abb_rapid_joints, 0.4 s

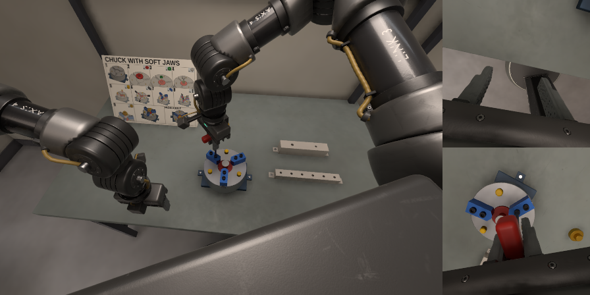R joints 111 11 -124 112 -54 8 -99, 462 -101 1019, 0 3 -100, 96 30 1, 17. L joints 97 11 -114 136 -69 -11 9, 332 121 973, 0 0 -100, -38 -92 0, 69. Torso joints 826. Base. Head -17 56. Camera 119 -21 1510, 54 -17 -83, -30 -95 0
T_ROB_R: MoveAbsJ [110.8,11.0,-123.6,112.3,-54.0,8.5,-99.2], vmax, fine, tool0;
T_ROB_R: g_MoveTo 17.3;
T_ROB_L: MoveAbsJ [97.1,11.1,-114.2,136.3,-68.8,-11.4,9.0], vmax, fine, tool0;
T_ROB_L: g_MoveTo 69.5;
Set_torso [826.2];
Set_base [0.0,0.0,0.0];
Set_head [-17.3,55.6];

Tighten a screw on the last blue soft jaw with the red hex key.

T_ROB_R: MoveAbsJ [109.9,11.7,-122.0,112.1,-55.6,7.6,-77.0], vmax, fine, tool0;
T_ROB_R: g_MoveTo 0.0;
T_ROB_L: MoveAbsJ [97.2,11.1,-114.2,136.3,-68.8,-11.3,9.0], vmax, fine, tool0;
Set_base [0.1,0.0,0.0];
